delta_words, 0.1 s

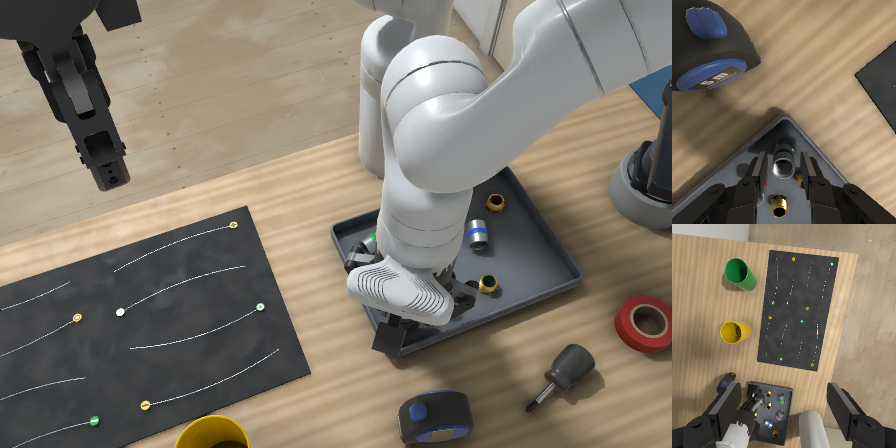R -182 337 288, -3 99 -10, -50 7 87, 85. L 65 621 277, 0 100 0, -94 0 33, 36. Camera 664, -2 85 53, 100 2 0

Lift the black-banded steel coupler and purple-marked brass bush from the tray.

L close 36
